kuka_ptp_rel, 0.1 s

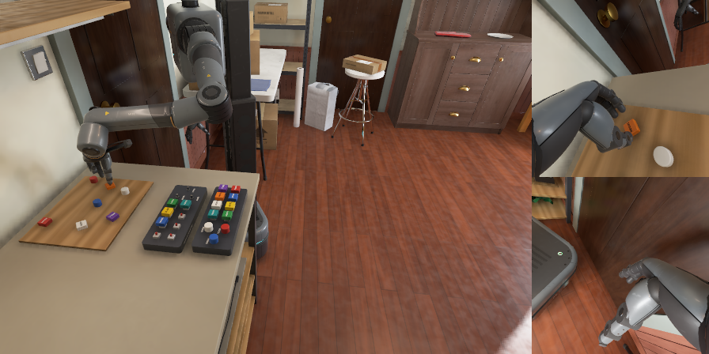R joints -59 14 0 98 45 -22 -40, 28 -368 568, -25 1 -97, 97 0 -25, 96, tips 17 -13 122, 29 106 123, 6 107 125, -18 107 121. L joints -1 69 -11 108 99 -64 -63, 452 338 854, 1 -2 -100, -29 96 -3, 37, tips 17 -20 123, 26 -74 124, 6 -73 124, -13 -40 67. Torso joints 689. Base. Camera 271 1337 1468, -30 -76 -58, -93 36 1

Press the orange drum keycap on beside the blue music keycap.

R: PTP_REL {A1 0.21, A2 0.04, A3 -0.06, A4 -0.33, A5 0.12, A6 0.14, A7 -0.09}
L: PTP_REL {A1 -0.74, A2 -3.20, A3 2.26, A4 -0.13, A5 -2.66, A6 -2.60, A7 0.25}
SET_torso({t1 1.3})
